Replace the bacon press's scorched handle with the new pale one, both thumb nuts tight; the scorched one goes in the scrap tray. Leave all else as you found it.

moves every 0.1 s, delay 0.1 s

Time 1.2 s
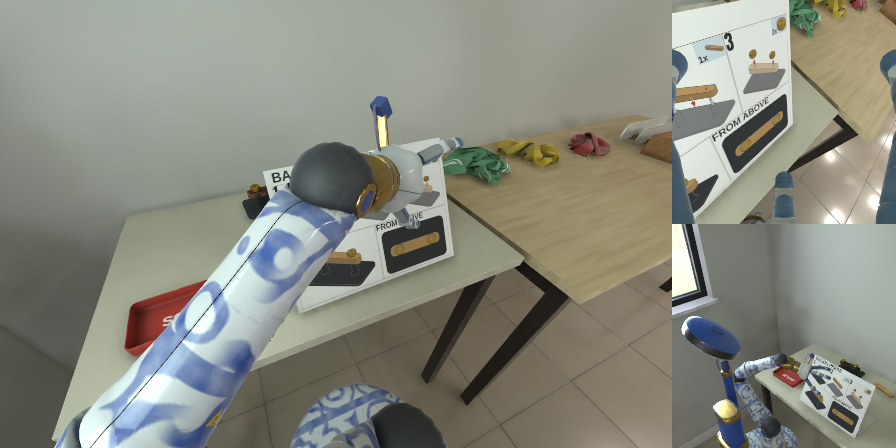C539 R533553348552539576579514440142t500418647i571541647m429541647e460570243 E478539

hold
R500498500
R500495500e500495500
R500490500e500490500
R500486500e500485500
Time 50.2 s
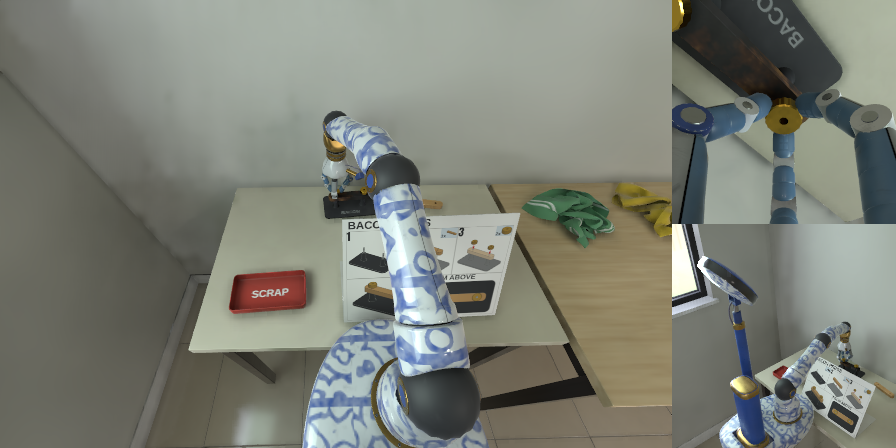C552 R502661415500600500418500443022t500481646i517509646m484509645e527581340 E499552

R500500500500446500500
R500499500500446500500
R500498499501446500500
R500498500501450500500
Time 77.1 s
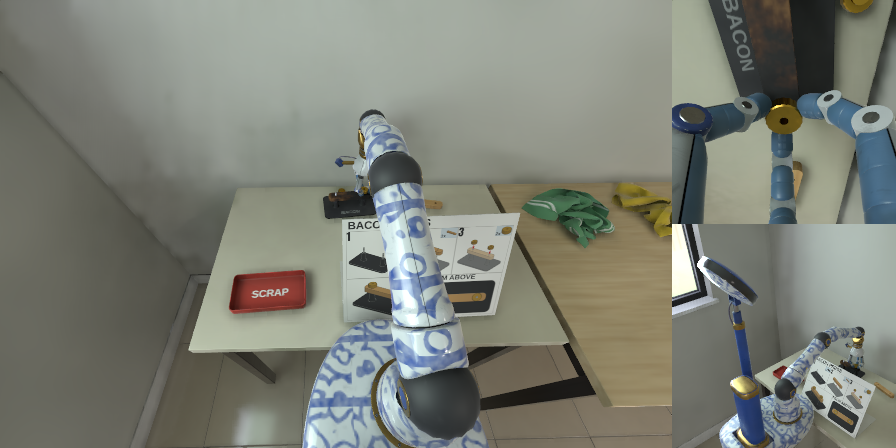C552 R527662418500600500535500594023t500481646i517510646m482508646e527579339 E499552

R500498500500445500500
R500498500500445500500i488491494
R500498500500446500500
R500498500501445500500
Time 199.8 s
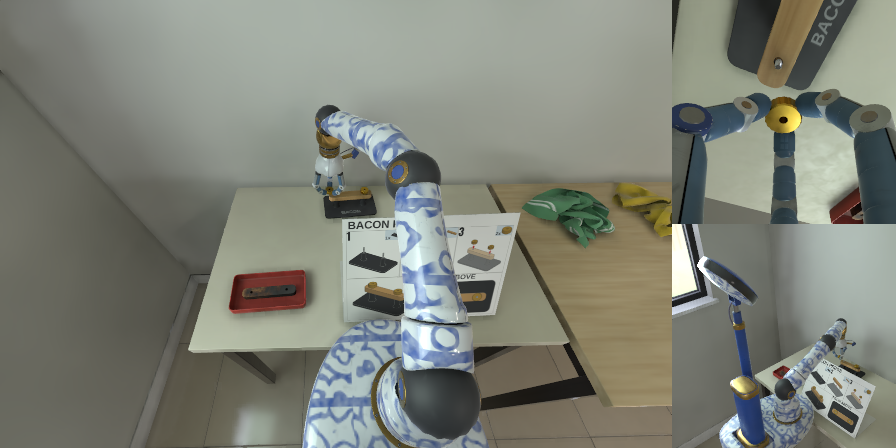C552 R498655412500600500506500400023t500480646i517509646m484510645e535581341 E499552

R506505504501492500500
hold
R500499500500500500500
hold
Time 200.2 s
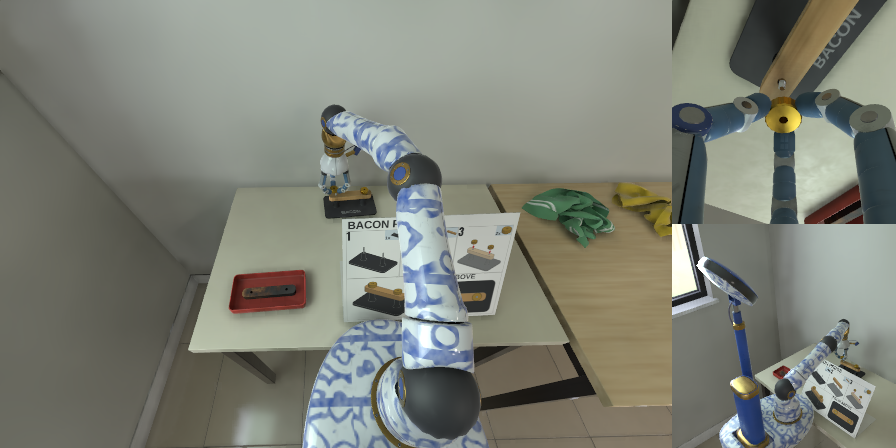C552 R500656413500600500513500401023t500480646i517509646m484510645e536582341 E499552

Ri487494493m510492494
hold
R501501500
R503503502
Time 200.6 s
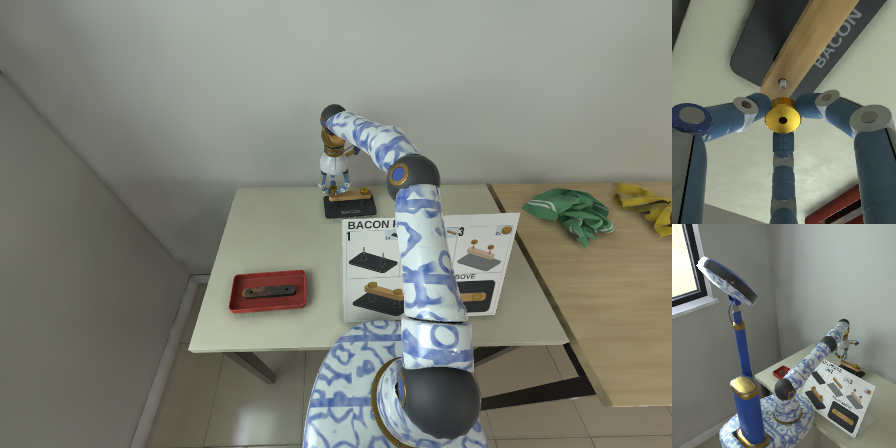C552 R500656413500600500513500401022t500480646i516509646m483509645e536582341 E499552

R504504503
R503504503
R503504502
R503503502
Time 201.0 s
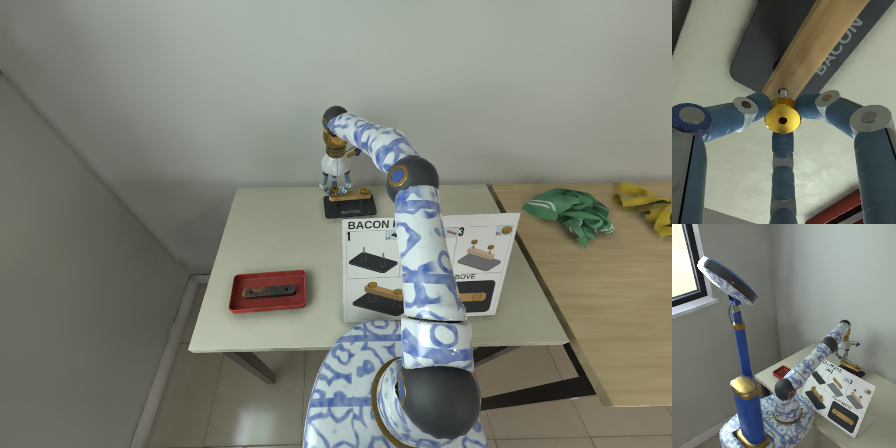C552 R501658415500600500513500401022t500480646i516509645m483509645e536584342 E499552

R503503502i489494494m512494494
R501504501
R500504500
R500504500
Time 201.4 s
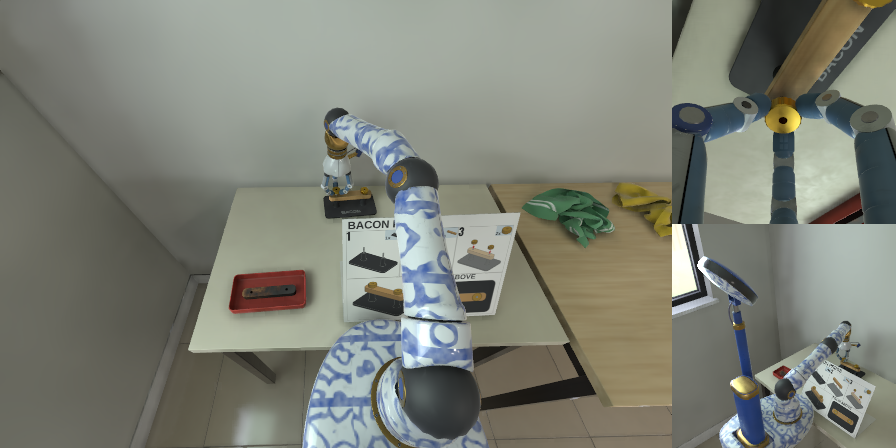C552 R502660415500600500513500401023t500480646i516509645m483509645e536585342 E499552

R500505500
R500505500
R500503500
hold
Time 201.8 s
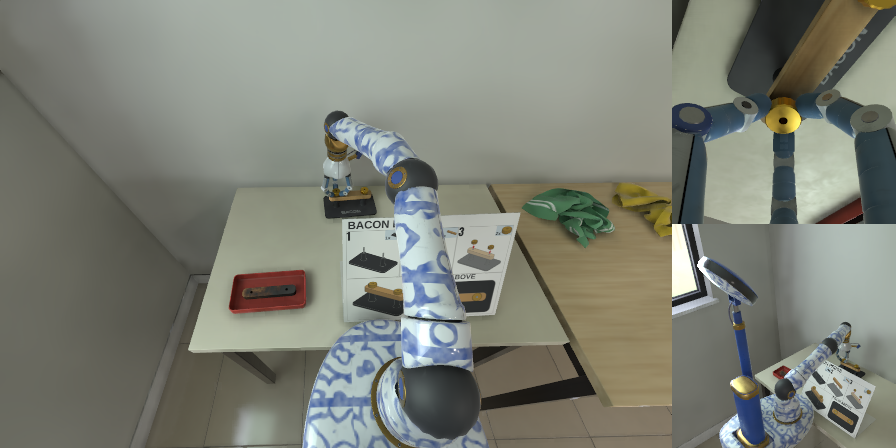C552 R502662415500600500513500401022t500480646i516509645m483510645e536586343 E499552

hold
R500501500500511500500t500510496i487493494m512492494
R500501500500525500500
R500501500500539500500
R500501500499549500500
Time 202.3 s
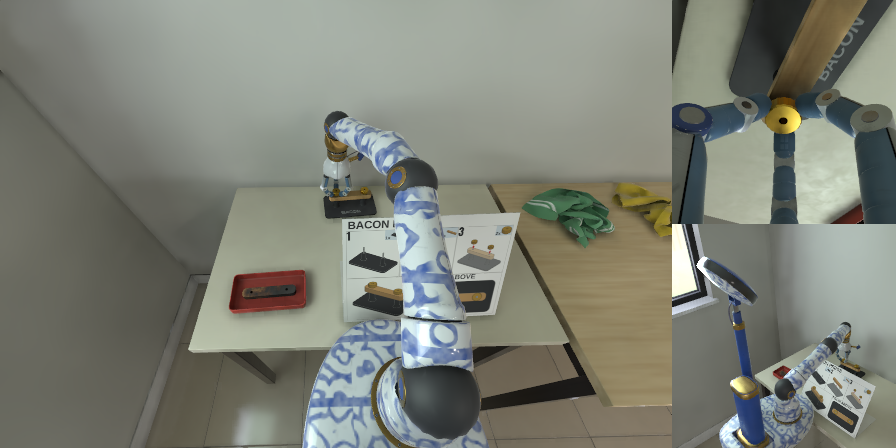C552 R502662415500600500496500400022t500480646i517509645m484510645e536585343 E499552

R500501500499554500500
R500501500499556500500
R500501500499556500500e497499499
R501501500499555500500
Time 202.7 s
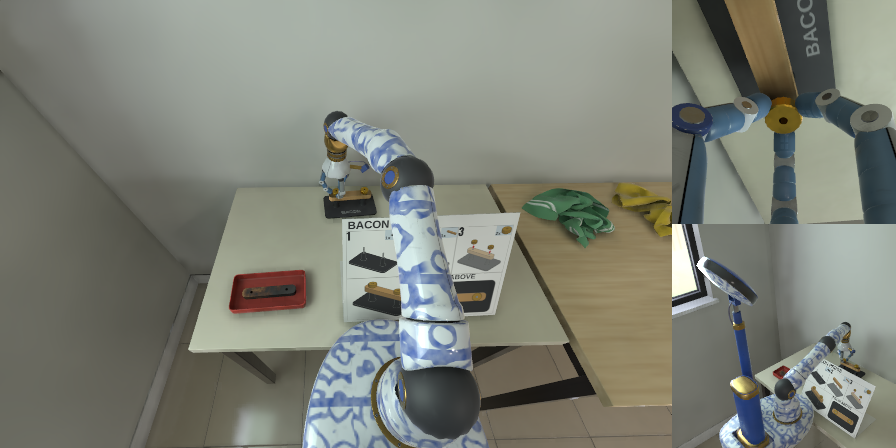C552 R502662415500600500429500429022t500480646i517509645m484510645e533583342 E499552

R501501500499555500500
R500501500499555500500
R500501500499556500500
R501501499500555500500
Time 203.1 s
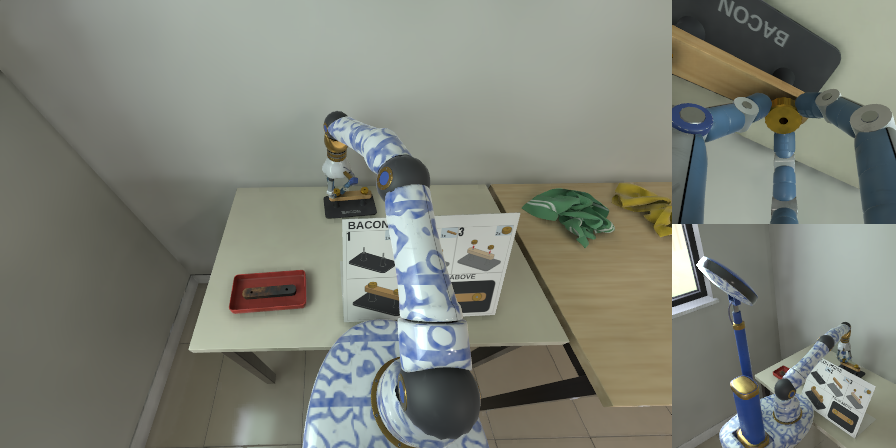C552 R502662415500600500400500501022t500481646i517509645m484510645e531583341 E499552

R500501499500555500500
R500501499499555500500
R500501500499556501500i486494494m512490494
R501501500499555500500
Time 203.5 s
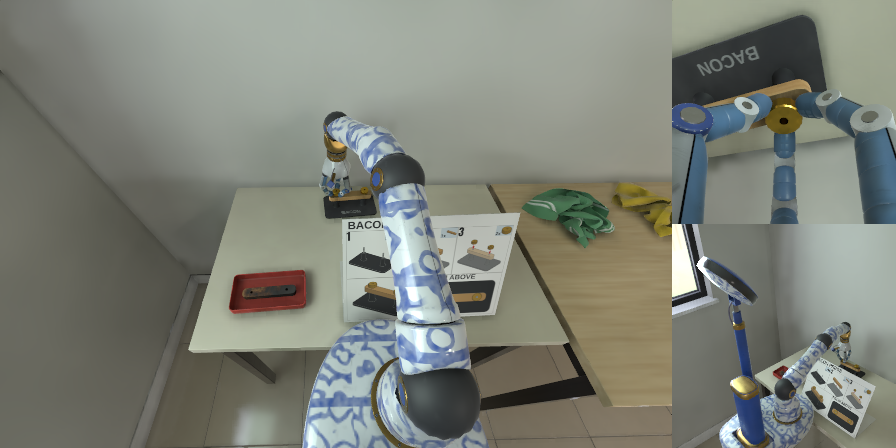C552 R502662415500600500431500573022t500481645i517509646m484510645e528581340 E499552

R501501499499555500500
R500501499499555500500
R500501499500556500500
R500501499500555500500
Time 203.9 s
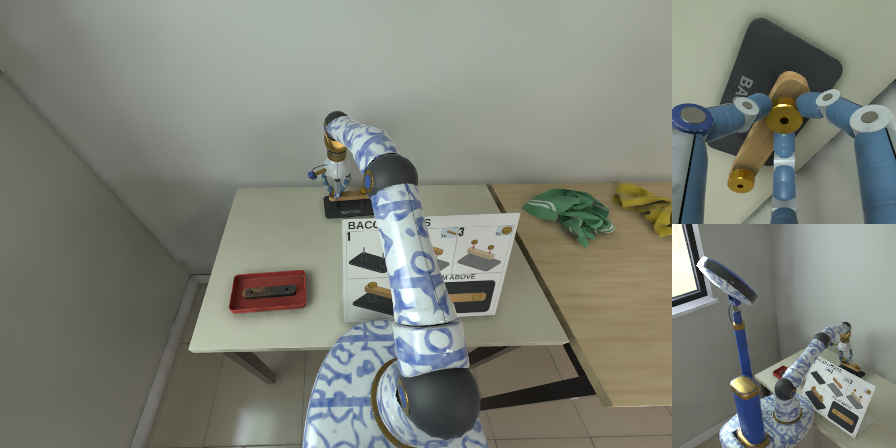C552 R502662415500600500504500600022t500481645i517510646m484510646e525580340 E499552

R501501499499555500500
R501501499499555500500
R500501499499555500500
R500501499500551500500
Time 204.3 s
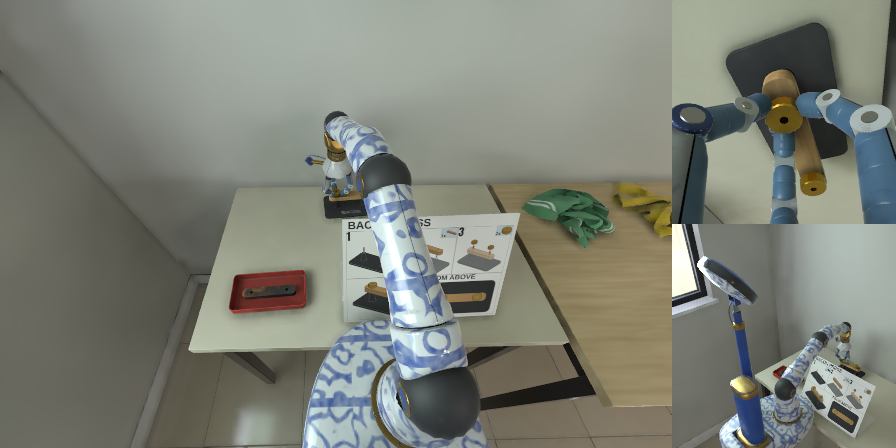C552 R503661415500600500581500559022t500481646i517509646m484510646e520580339 E499552

R500501499500533500500
R500501499500513500500
hold
hold
